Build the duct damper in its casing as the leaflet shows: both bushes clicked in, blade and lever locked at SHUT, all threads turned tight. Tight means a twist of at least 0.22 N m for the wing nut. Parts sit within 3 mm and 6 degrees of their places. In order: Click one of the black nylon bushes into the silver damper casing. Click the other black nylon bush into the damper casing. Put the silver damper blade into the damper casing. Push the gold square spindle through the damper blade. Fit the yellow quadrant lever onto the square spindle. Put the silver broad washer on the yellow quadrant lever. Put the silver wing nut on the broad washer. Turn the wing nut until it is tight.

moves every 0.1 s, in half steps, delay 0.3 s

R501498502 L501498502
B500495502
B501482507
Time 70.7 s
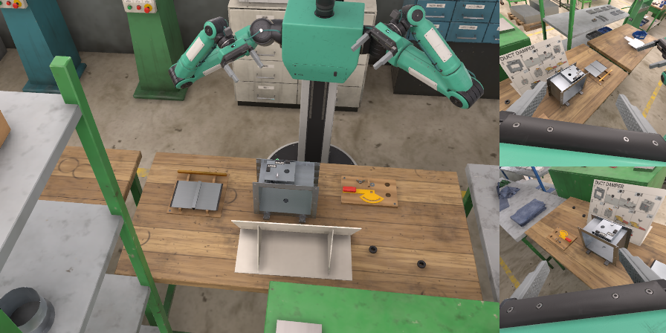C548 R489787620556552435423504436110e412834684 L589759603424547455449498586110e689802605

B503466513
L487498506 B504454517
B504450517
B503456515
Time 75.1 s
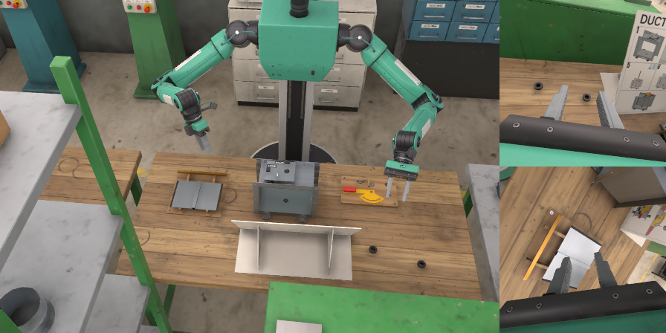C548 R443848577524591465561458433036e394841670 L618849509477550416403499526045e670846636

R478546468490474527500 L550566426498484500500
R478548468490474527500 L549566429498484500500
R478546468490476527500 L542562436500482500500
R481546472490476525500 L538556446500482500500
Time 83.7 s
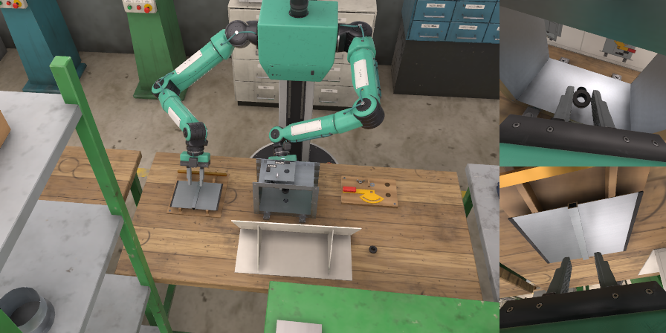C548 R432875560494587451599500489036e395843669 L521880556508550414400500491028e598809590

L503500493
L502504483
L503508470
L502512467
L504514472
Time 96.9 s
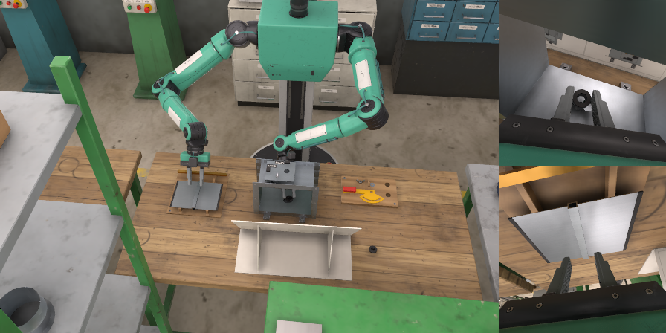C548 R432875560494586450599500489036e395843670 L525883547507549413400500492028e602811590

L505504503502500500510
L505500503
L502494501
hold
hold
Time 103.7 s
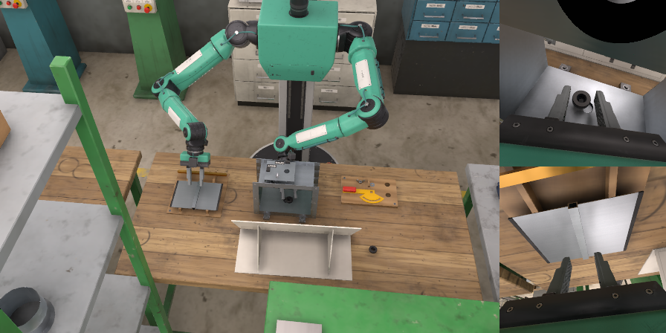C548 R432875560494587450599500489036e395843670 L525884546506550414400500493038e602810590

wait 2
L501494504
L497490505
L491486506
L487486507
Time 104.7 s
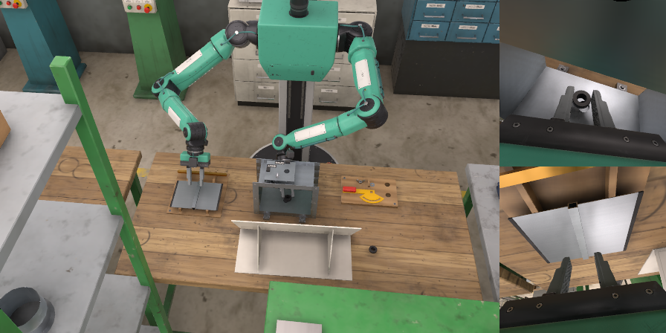C548 R432875560494587450599500489036e395843670 L523881547506550414400500493028e600809590

hold
hold
L503500503498500500500
L503502503496500501500
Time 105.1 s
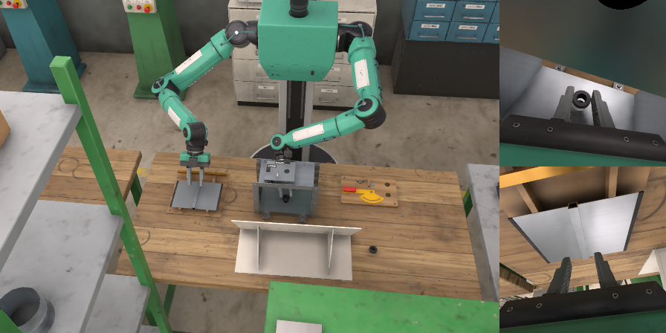C548 R432875560494587450599500489036e395843670 L522882547506550414400500493028e600810590

L503504503494500499500
L503506503492500500500
L501508504
L500508502
L502508500
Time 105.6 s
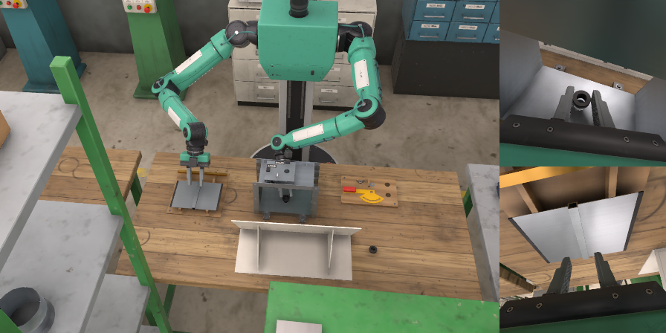C548 R432875560494587450599500489036e395843670 L522882547506547412400500493028e599811590

L501508498
L501510498500500500500
L501512498
hold
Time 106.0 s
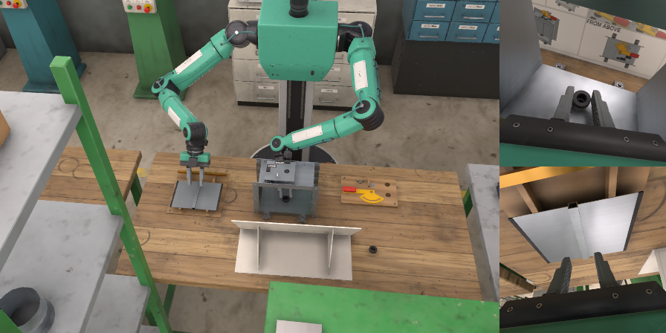C548 R432875560494586450599500489036e395842670 L522884547506545411400499493028e598812590

hold
hold
L503502493
L503496493
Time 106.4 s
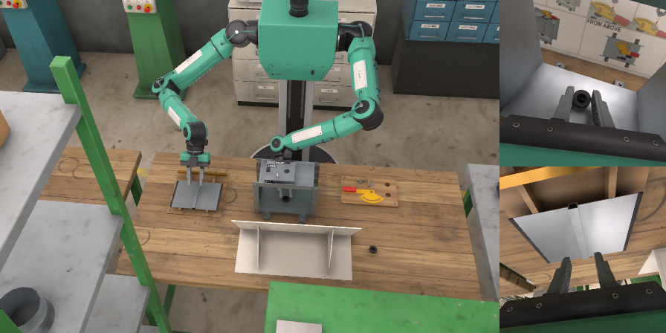C548 R432875560494586450599500489036e395843670 L522884548507545411400500492028e598813590

L509490494502500501500
L518486496502500501500e512484497
L520494499
L517502504
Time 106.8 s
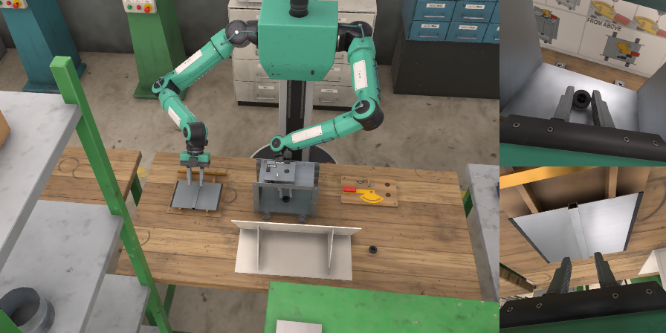C548 R432875560494587450599500489036e395843670 L522884548506546412400500493028e599812590

L512508505
L507508503
L505510503
hold
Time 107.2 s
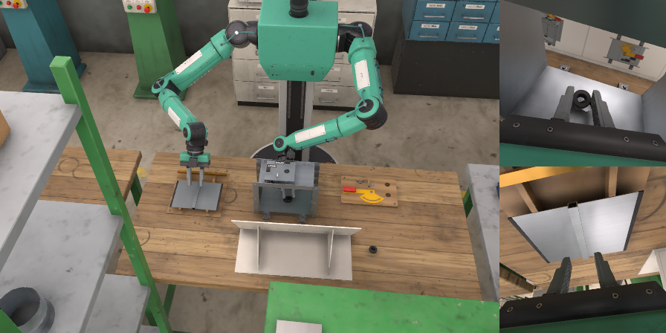C548 R432875560494586450599500489036e395843670 L525883547506546412400499493028e601811590

hold
L503504503504500499510
L502500501
hold
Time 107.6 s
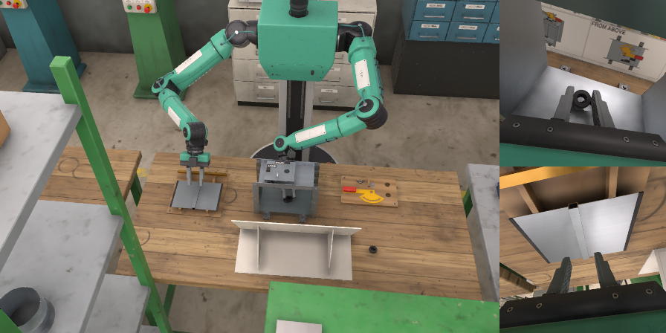C548 R432875560494586450599500489036e395843670 L525883547506546411400499493028e601811590

hold
hold
hold
hold
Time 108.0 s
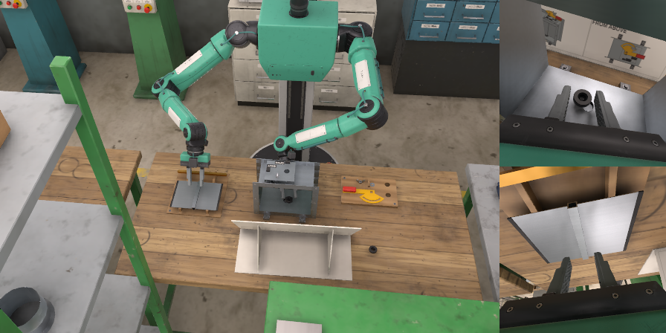C548 R432875560494587450599500489036e395843670 L525884547506547412400499493038e601811590

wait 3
L502498500
hold
L502498500500500498500
L502498500500500498462
hold
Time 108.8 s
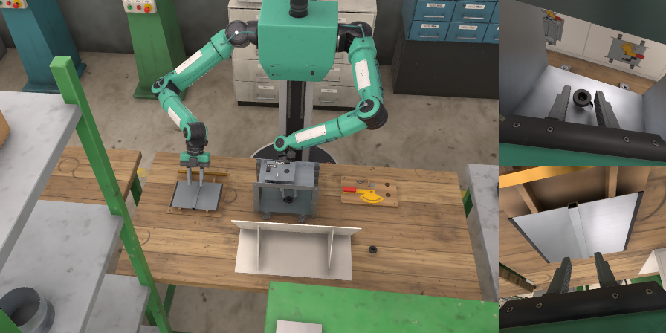C548 R432875560494587450599500489036e395843670 L525884547506547412400499493038e601810590

hold
hold
hold
L499492504
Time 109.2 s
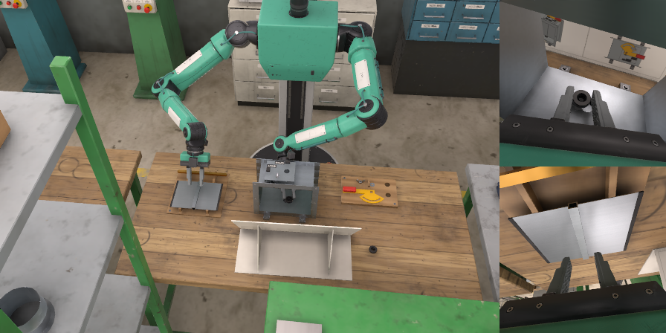C548 R432875560494587450599500489036e395843670 L525884546507547412400500493028e601810590

L497488505
L493486506
L489488505
L488494503
L494498499
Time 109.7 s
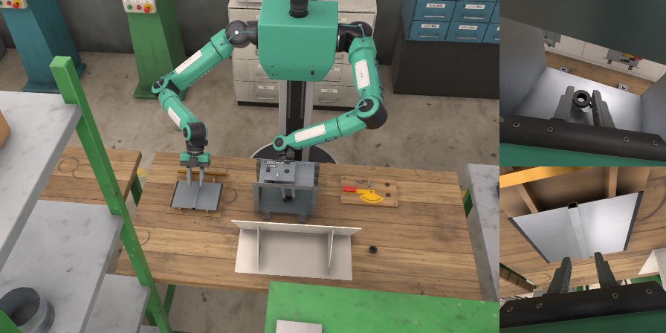C548 R432875560494587450599500489036e395843670 L524882547506547412400500493028e601810590

L498500500
hold
hold
hold
